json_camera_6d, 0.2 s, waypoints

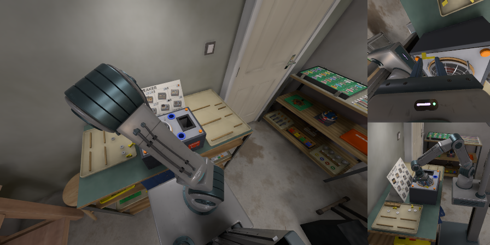R -250 77 628, 37 76 53, -11 -54 84, 31. Base. Camera 1600, 0 -64 -77
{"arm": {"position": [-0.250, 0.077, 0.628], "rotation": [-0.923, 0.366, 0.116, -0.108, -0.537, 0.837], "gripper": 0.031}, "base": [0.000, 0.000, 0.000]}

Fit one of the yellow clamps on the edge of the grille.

{"arm": {"position": [-0.237, 0.074, 0.622], "rotation": [-0.875, 0.396, 0.277, 0.007, -0.564, 0.826], "gripper": 0.000}, "base": [0.000, 0.000, 0.000]}
